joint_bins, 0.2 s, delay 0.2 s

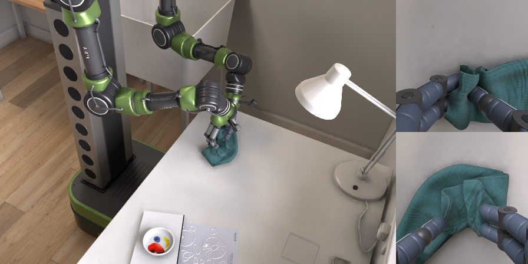R joints -16 -2 112 30 -82 133, 456 -58 171, 0 0 -100, -40 -91 0, 37, tips 0 -27 146, 12 26 146, -12 26 146. L joints -15 -6 108 34 -80 122, 435 65 129, 1 0 -100, 29 -96 1, 3, tips 0 12 145, 12 -7 148, -12 -8 148. Torso joints 591. Base. Camera 820 -1005 1191, -31 64 -70, 88 47 5

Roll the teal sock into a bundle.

147 125 142 137 110 119 74 128 128 128 128 128 128 128 128 128 128 128 128 128 128 128 0 128 125 127 128 131 127 128 128 127 128 128 128 128
